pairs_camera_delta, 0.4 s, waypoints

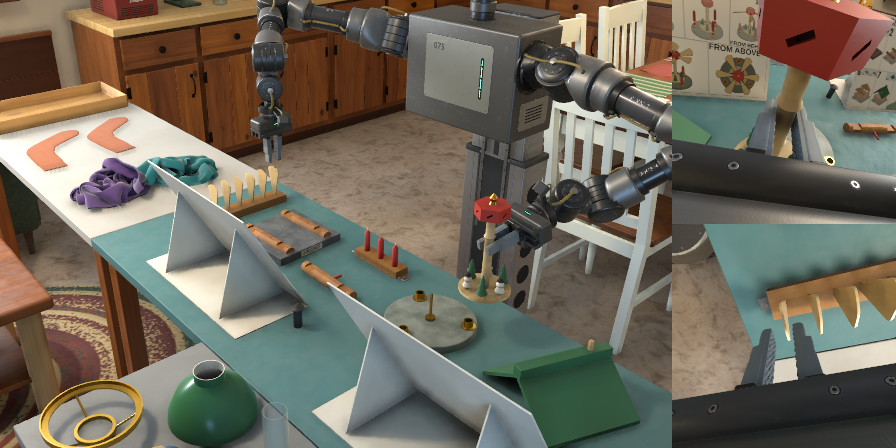R -179 -192 2046, 1 89 46, -77 30 -56, 20. L 306 44 1445, -85 44 -27, -46 -41 79, 17. Base. Camera 912, -1 -89 -46

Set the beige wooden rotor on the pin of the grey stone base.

R: position x=-1 y=+0 z=+0 | L: position x=-106 y=+6 z=+15 grip=-17 | base forward=+0 left=+0 turn_left=+0.0
